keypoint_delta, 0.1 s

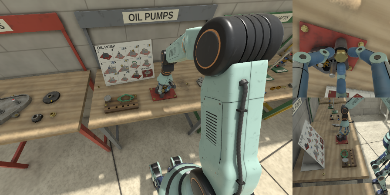R 115 547 488, 0 100 1, -100 0 5, 30, tips 0 -23 146, 20 12 146, -20 11 146. Base. Camera 633, 0 79 61, 100 0 0

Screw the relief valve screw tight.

R500500500490500523510500477t500504500i497498500m504498500
